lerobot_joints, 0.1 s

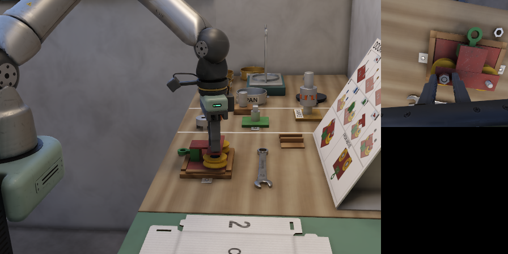R joints 21 54 -65 116 63 55 136, 199 -428 72, 0 0 -100, 97 24 0, 26. Torso joints 525. Camera -811 -531 459, 94 14 -32, 14 -99 -4
{"j1.pos": 21.3, "j2.pos": 54.0, "j3.pos": -64.6, "j4.pos": 115.8, "j5.pos": 62.6, "j6.pos": 55.3, "j7.pos": 135.9, "grip.pos": 24, "t1.pos": 524.5}

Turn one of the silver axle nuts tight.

{"j1.pos": 21.9, "j2.pos": 52.9, "j3.pos": -63.4, "j4.pos": 115.9, "j5.pos": 61.5, "j6.pos": 54.3, "j7.pos": 129.3, "grip.pos": 24, "t1.pos": 524.7}
